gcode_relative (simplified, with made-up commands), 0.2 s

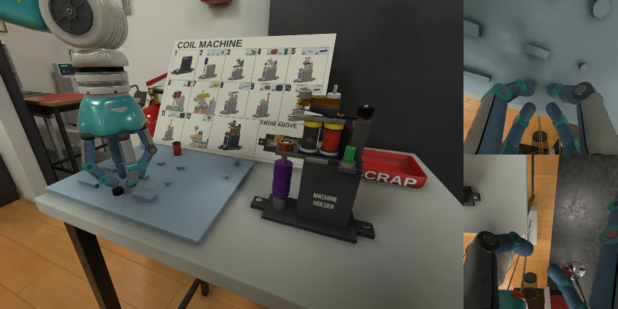R 403 -251 252, 0 0 -100, -69 -73 0, 27, tips 0 -20 111, 94 0 110, 0 20 111, -94 0 110. L 370 300 44, -1 0 -100, 89 -45 0, 23, tips 0 18 123, 18 0 123, 0 -18 123, -18 0 123. Base. Head 22 24. Camera 162 34 212, 85 34 -41, 37 -93 0

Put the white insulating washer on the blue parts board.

T1 G91 G1 X0.0 Y0.0 Z0.0 A0.0 B0.0 C0.0 S26.6
T2 G91 G1 X0.0 Y0.0 Z0.0 A0.0 B0.0 C0.0 S24.2
T2 M100 (thumb) 0.0 1.0 0.1
